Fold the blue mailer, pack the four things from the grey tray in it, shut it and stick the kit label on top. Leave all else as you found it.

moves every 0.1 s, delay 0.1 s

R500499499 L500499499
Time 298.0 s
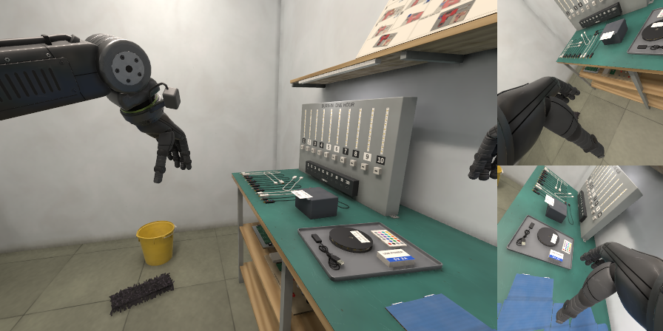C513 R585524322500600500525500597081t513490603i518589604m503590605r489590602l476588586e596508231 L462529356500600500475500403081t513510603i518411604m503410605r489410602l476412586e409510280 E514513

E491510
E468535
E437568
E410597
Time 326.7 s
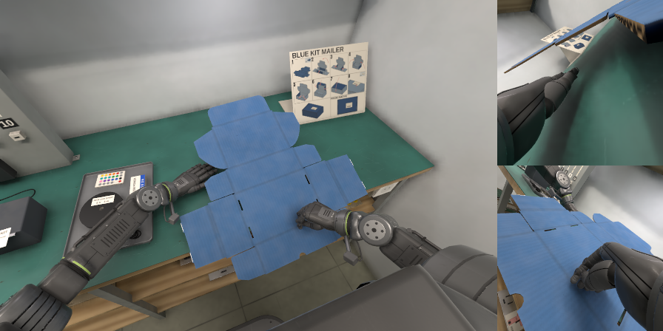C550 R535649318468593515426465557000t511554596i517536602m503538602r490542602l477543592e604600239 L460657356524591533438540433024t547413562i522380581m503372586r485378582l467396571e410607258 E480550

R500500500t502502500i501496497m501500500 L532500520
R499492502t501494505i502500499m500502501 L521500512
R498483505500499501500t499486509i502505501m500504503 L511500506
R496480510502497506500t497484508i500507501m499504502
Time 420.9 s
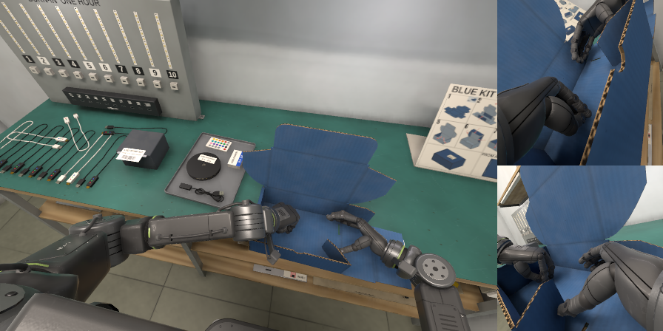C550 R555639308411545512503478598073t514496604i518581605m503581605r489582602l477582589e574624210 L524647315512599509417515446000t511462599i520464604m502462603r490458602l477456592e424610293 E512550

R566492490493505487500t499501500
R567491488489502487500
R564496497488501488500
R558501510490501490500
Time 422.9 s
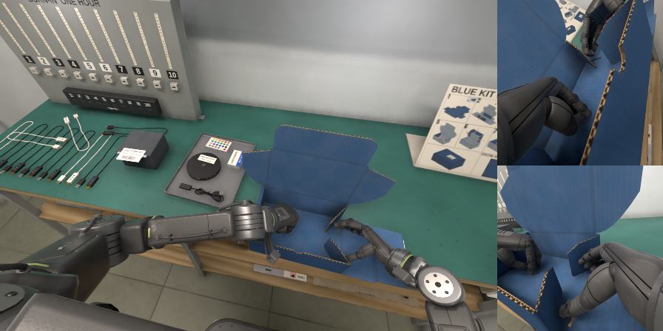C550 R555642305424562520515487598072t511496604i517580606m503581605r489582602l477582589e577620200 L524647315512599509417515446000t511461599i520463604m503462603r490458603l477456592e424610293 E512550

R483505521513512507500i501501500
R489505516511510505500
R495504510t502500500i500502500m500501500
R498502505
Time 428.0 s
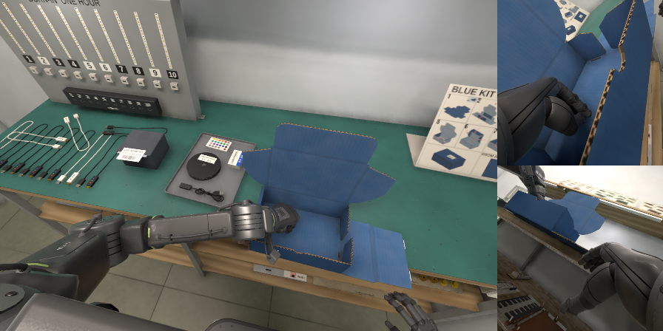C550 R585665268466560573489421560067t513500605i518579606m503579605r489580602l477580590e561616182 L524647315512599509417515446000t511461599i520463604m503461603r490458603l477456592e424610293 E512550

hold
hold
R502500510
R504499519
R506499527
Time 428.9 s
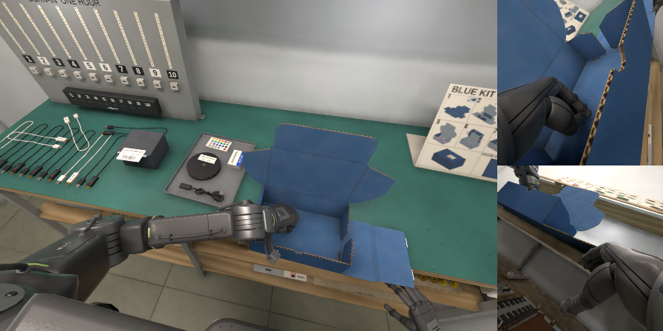C550 R587663278466560573489421560067t513500605i518579606m503579605r489580602l477580590e564619187 L524647315512599509417515446000t511462599i520463604m503461603r490458603l477456592e424610293 E512550

R500458509504493498500
R496455506506490498500
R492454506507488498500i500501500m500499500r500499500
R487456509508487498500t500505500i500498500m500498500e515494497
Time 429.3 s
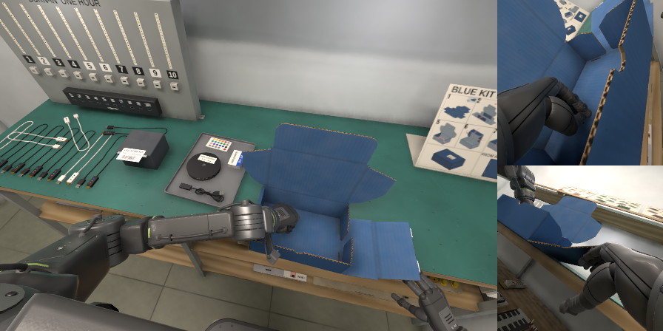C550 R587650281462558572483419556066t513500605i518579606m503578605r489580602l477580590e568616185 L524647315512599509417515446000t511462599i520463604m503461603r490458603l477456592e424610293 E512550

R483459513508487498500t500510500i500496500m500497500r500499500l500499500e516496501
R479464517507488498500t501516500i500492500m500496500
R477468521506488498500t500497500i500502500m500502500
R474473524505488498500m500503500
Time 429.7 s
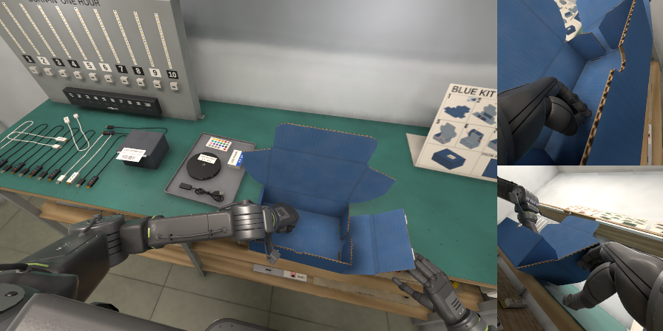C550 R581636285453553571473415546050t513511605i517572606m503574605r489579602l477579590e573614185 L524647315512599509417515446000t511462599i520463604m503461603r490458603l477456592e424610293 E512550

R472477527504487497500t499493499i501504499m500499500r500496500l500498501
R469482527503486497500t500496500i501505499m500501500r500499500l500500501
R466487527503485496500t500499500i500503499m500499500r500499500
R464493526502484496500m500501500e518505530
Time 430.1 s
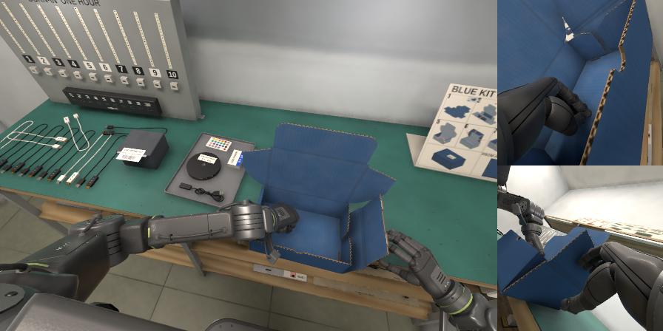C550 R572629294445552565464415538061t512502605i518576605m503576605r489577602l477579590e578616190 L524647315512599509417515446000t511462599i520463604m503461603r490458603l477456592e424610293 E512550

R463498524501483495500t500502500i500499500m500498500r500498500l500499501
R467502521497483494500t500506500i500496501
R472505517494484491500t501515500i500491501m500495500r500497500l500498501
R480506513490486486500t501526497i500486499m500492499
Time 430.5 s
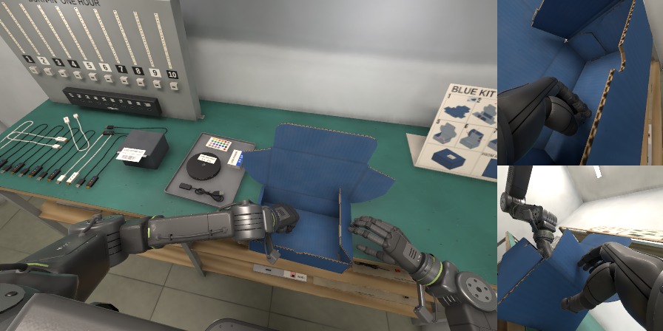C550 R560628301436555554453417530056t513505605i517573605m503575605r489575602l477577591e583617200 L524647315512599509417515446000t511462599i520463604m503461603r490458603l477456592e424610293 E512550

R487506509489489482500t501524496i500486498m500491499r500497500l500497501
R492505507488491479500t500493500i500503500m500501500l500498500
R492505507489493478500t500492500i501504500m500502501r500497500l500497500
R492506506490496477500t500490500i501506500 Lt496504501
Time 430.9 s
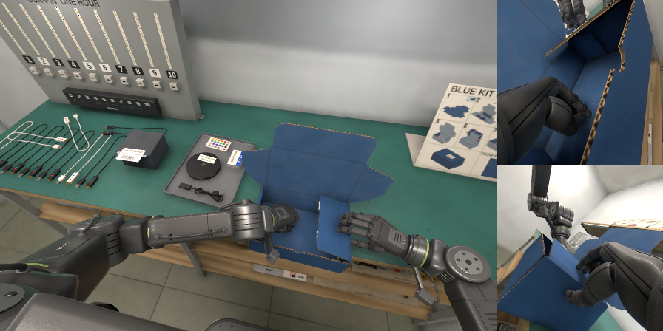C550 R556630303443573538434432532043t513513604i517568605m503569605r490572602l477573592e593613208 L524647316512599509417515446000t511462599i520463604m503462603r490458603l477456592e423610293 E512550

R494506505492498477500t500497500i501500500m500498500r500496500l499498500
R496506503493499476500t500508500i500496501r500496500l500496500
R496506503493499475500t500511500i499495501r500495500l500495500
R497507503494499475500i499496500r500496500
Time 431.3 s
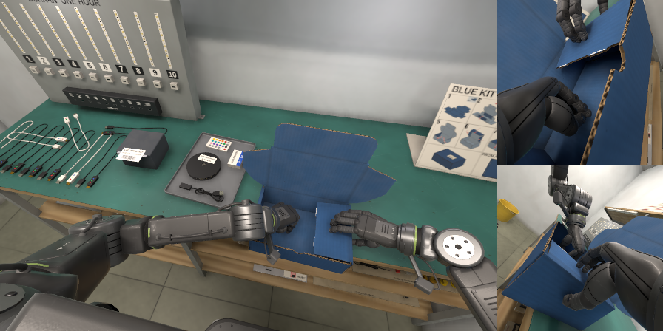C550 R555633304463589528418455536046t513510605i518569606m503569605r490568602l477569592e602608213 L524647315512599509417515446000t511462599i520463604m503462603r490458603l477456592e424610293 E512550

R497508503494499475500t500507499i500495499m500498500r500496500l500497500
R498509503495499476500t500507499i500495499m500497500r500496500l500497500
R498509503495499478500l500497500
R500510502497499483500t500506499i500497500m500497500r500497500l500497500
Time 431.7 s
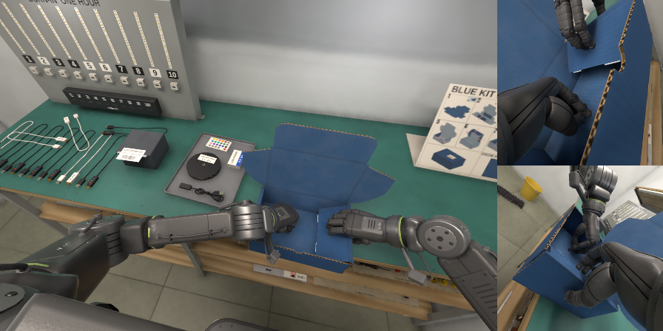C550 R555636305489597521409482537037t513515604i518564605m503566605r490563602l477565592e607603220 L524647315512599509417515446000t511462599i520463604m503462603r490458603l477456592e424610293 E512550

R502509502498499489500t500506499i500497500l500497500
R505510501499499496500
R508511502499499502500t500505500i500497500m500498500r500498500l500498500
R510512502500499507500i500496500l500498500
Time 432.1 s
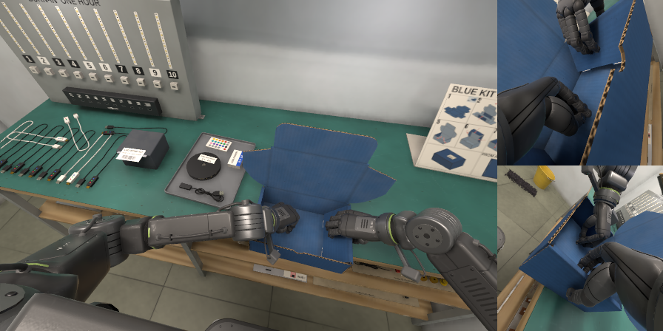C550 R557638305500598519407493536031t513519603i518562605m503564605r490561602l477562592e607603224 L524647315512599509417515446000t511462599i520463604m503462603r490458603l477456592e424610293 E512550

R512512502500498510500t500504500m500498500
Rt500504500i500496500m500497500l500497500
R506503501t500505499i500496500m500497500
R504501501t500506498i500494499m500496499r500498499l499500500
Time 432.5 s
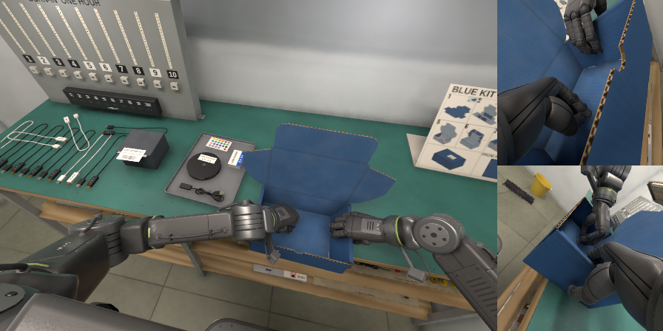C550 R559641305491598519407485534025t513524604i518561605m503563605r490562603l477560592e608603222 L524647315512599509417515446000t511462599i520463604m503461603r490458603l477456592e425610293 E512550

R504500501t501506498i499492499m500495499 Li503493502
Rt501506499m500495499l500499500
R503499501i499491499m500494499
R502498501t500506499i500491498
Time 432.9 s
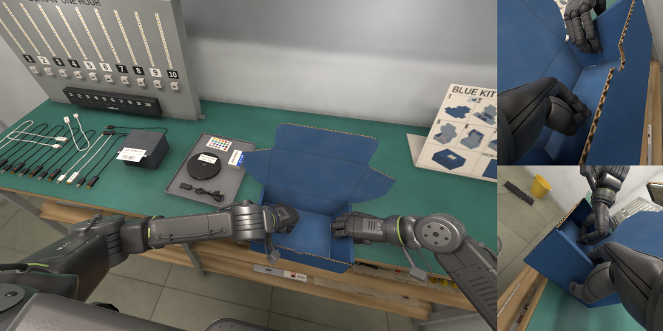C550 R559641305491598519407485534020t513528603i518560605m503562605r490562602l477561592e608603222 L524647315512599509417515446000t511462599i520463604m503461603r490458603l477456592e425610293 E512550

R502497501t500507498i500490498
R503496501t501510496i499488497m500492498
Rt501511496i499488497r500497500
Rt501512496i499487497m500492498
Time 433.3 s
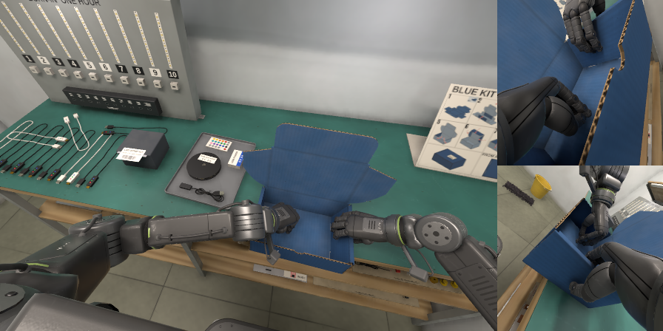C550 R559640305491598518407485534019t513529603i518560605m503561606r490562602l478560592e608603222 L524647315512599509417515446000t511462599i520463604m503461603r490458603l477456592e424610292 E512550

R502496500t501513495m500491497
R502497500t501514494i499486496r500496499
Rt501516494i499485496m500490497l499498500
Ri499484496
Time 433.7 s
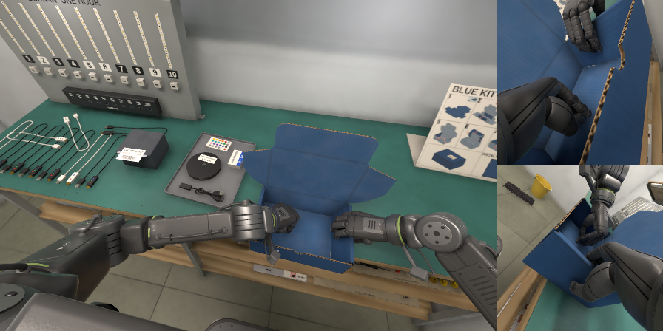C550 R559640305491598518407485534018t513529603i518559606m503560606r489561602l477560592e608602222 L524647315512599509417515446000t511462599i520463604m503461603r490458603l477456592e424610292 E512550

Rt502518493l500498500
Rt502519492i499484495m501490497l500497500
Rt502520491i499483494m501489496
hold
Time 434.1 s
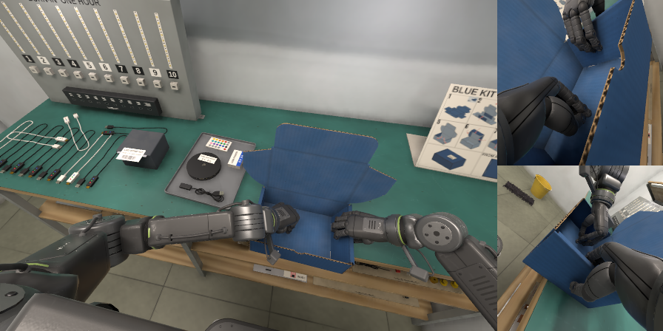C550 R559640305491598518407485534017t513530603i518559606m504560606r489561602l477559592e608602222 L524647315512599509417515446000t511462599i520463604m503461603r490458603l477456592e424610292 E512550

Rt503522490i500482494m500489496r500496499
Rt503523489
R500500500500500500500
Rt503525488i498481494m500488496l501497499
Rt503527487i498479493m500487496r501496499
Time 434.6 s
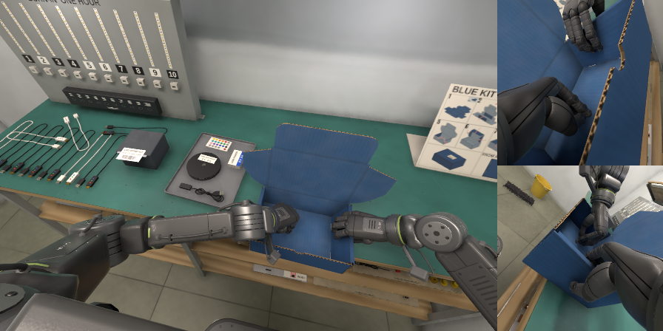C550 R559640305491598518407486534017t513530603i519558606m504560606r489560602l477559592e608603222 L524647315512599509417515446000t511462599i520463604m503461603r490458603l477456592e424610292 E512550

Rt503528485m500487495
R500500500500500500500t504529484i499478492l500498500
Rt504530483m501487495
hold
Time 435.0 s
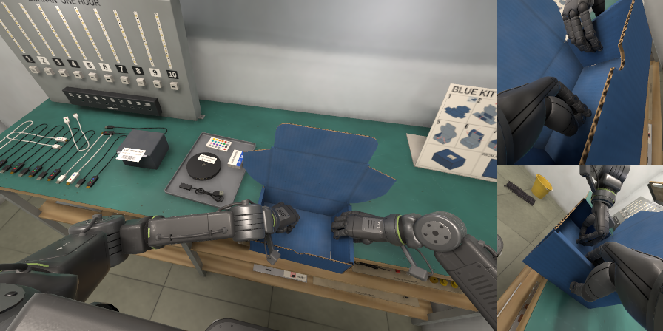C550 R559640305492598518407486533016t513530603i518557606m503559606r490560602l477558591e608603222 L524647315512599509417515446000t511462599i520463604m503461603r490458603l477456592e424610292 E512550

Rt505531482i499478492r500496500l500498500
Rt503523489i500485495m500492497r500498500
Rt501507498i501497499m500499500r500501500l501500500
Rt500499500i501503500m500503500r500502500l500501500
